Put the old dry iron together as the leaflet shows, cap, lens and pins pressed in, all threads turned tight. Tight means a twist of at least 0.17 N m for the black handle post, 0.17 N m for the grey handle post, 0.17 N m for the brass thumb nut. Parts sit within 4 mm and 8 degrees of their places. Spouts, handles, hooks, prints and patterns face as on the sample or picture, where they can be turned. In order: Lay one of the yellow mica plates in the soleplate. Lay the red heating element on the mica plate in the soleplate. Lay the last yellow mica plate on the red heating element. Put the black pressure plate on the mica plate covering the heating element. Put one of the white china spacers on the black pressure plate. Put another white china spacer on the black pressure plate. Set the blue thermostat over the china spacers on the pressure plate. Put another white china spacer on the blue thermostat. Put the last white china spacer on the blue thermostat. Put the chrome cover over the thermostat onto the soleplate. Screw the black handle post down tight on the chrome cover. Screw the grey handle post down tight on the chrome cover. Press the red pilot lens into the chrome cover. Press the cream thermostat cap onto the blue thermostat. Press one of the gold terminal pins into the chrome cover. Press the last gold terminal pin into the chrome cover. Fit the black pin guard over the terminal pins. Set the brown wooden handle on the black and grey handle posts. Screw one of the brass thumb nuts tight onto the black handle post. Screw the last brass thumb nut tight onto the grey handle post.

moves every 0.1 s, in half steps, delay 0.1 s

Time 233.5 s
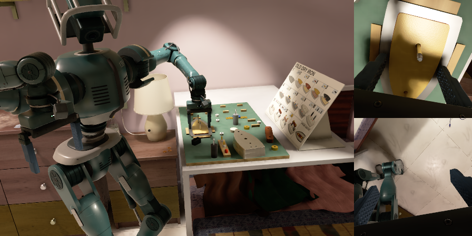C522 R425589404500600500445500417110e351545407 L516648573499600501400499495079e485569636

L506442532500478500500e451504518
L509448558500470500500e433508522
L515466582500464500511e423504521
L518482596501462501500e426500519
L518494598501462501500e434502513
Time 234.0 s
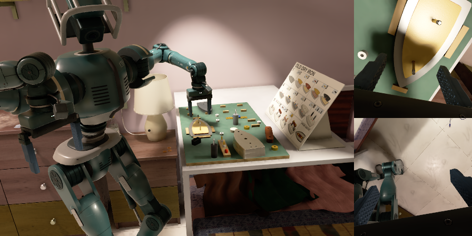C522 R425588404500600500445500417110e351545407 L518636584499600500404499474083e471570641

L518498598501464501500
L518500598500464500500
L518500598500462500500e462498503
L518500598501464499500e469504501
L518500598503464500500e480504501
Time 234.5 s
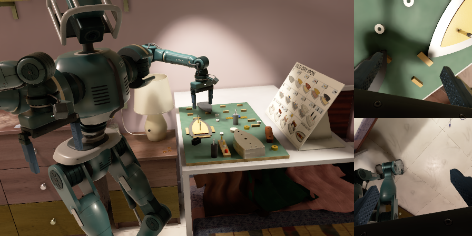C522 R425589404500600500445500417110e351545407 L523635611498600500419499442090e456570643

L517502597501464501500e489502500
L518502590500466500500e497502500
L516502580501470499500e500502500
L511506556501478499500
L506508532501478499500
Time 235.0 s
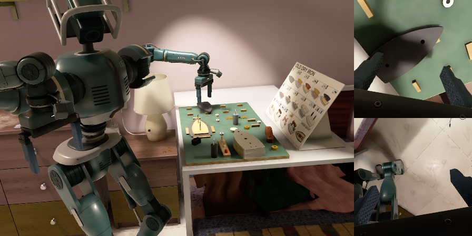C522 R425589404500600500445500417110e351545407 L527635636498600500441499419090e454570643

L503506514501450501500
L502502504501418501500e503502500
L501500499500400500500
L499500499500396500500e497504500
L500500500500396500500
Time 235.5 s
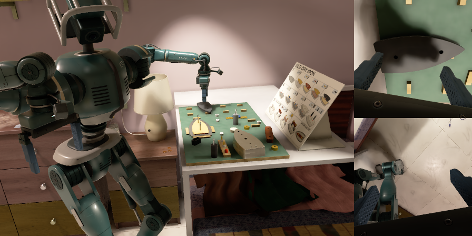C522 R425589404500600500445500417110e351545407 L528636640498600500494500400090e455571643

L500500500501396499500e499508499
L500500500500396500500
L500502500500396500500e497504500
L500502500501396501500
L500498500500396500500e500504500
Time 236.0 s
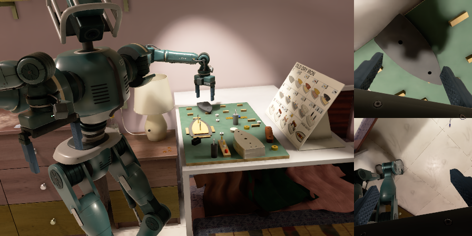C522 R425589404500600500445500417110e351545407 L528636640499600500579501439090e454572643

L500498500500396500500
L500500500500404500500e500504500
L501500499500440500500
L500500500500478500500
L500500500500496500500
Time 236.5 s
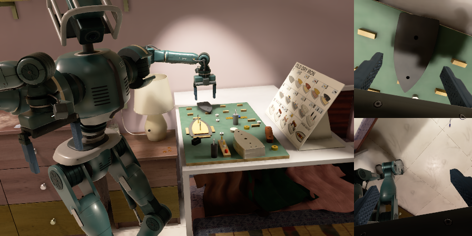C522 R425589404500600500445500417110e351545407 L528636640499600501598501517090e454572643

hold
hold
L500506500
L499516499
L499528499
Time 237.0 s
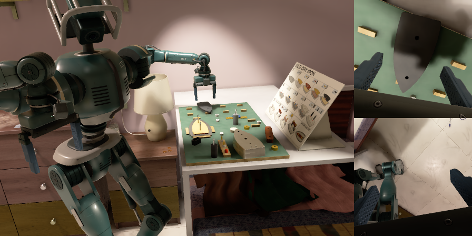C522 R425589404500600500445500417110e351545407 L528637640499600501598501519090e454572643

L499538499
L500542500e504514498
L500538500
L500528500
L500518500
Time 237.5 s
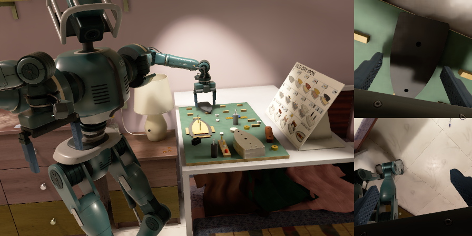C522 R425588404500600500445500417110e351545407 L527647640499600501598501519090e455574643

L500508500
hold
hold
hold
L500500500500500500472
hold
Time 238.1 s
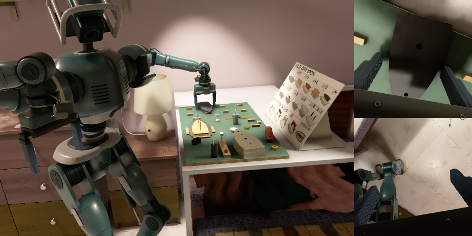C522 R425589404500600500445500417110e351545407 L527648640499600501598501519090e456574643

hold
hold
hold
hold
L500494500
L500482500500502500500
